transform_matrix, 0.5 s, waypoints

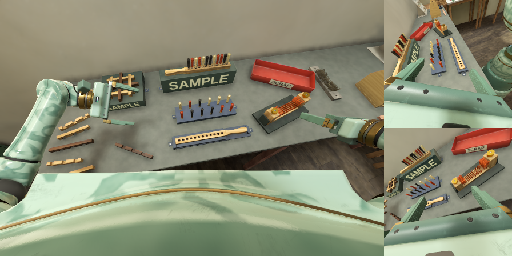R 329 -420 260, 72 27 -64, 11 -95 -28, 110. L 390 207 242, 8 -89 -44, -92 11 -38, 110. Camera 85 -1 680, 45 -1 -90, -1 -100 0
right matrix: 0.683 0.110 0.722 0.329 -0.133 -0.953 0.272 -0.420 0.718 -0.282 -0.636 0.260; gripper: 0.110
left matrix: -0.392 -0.917 0.076 0.390 -0.435 0.113 -0.893 0.207 0.810 -0.383 -0.443 0.242; gripper: 0.110

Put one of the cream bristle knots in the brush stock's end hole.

right matrix: 0.687 0.144 0.712 0.336 -0.097 -0.953 0.287 -0.407 0.720 -0.266 -0.641 0.257; gripper: 0.070
left matrix: -0.392 -0.917 0.075 0.390 -0.434 0.112 -0.894 0.207 0.811 -0.383 -0.442 0.242
